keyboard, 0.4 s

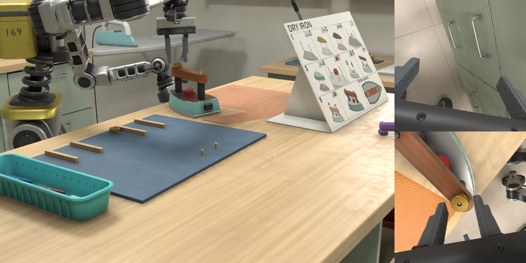R -63 269 1624, 2 100 0, -99 2 -14, 36. L -77 555 1989, 33 91 -25, 32 -36 -88, 110. Base. Camera 1316, 0 29 96, 100 2 0

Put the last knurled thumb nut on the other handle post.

R> a27 r18 s51 q18 x4
